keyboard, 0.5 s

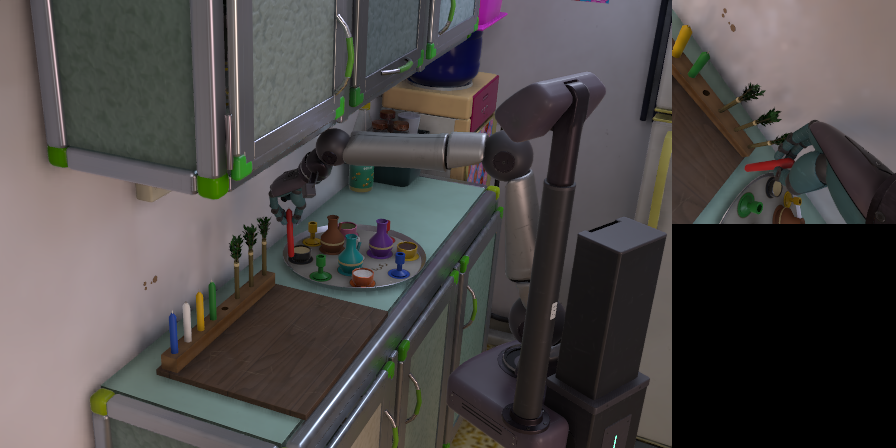R -82 764 1723, 9 94 33, -96 0 27, 6, tips 15 36 124, 23 58 125, 6 56 125, -10 43 56, -22 42 51. Base. Camera 976, 1 41 91, 100 -3 0

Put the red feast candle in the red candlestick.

> d62 f8 w101 e2 x6
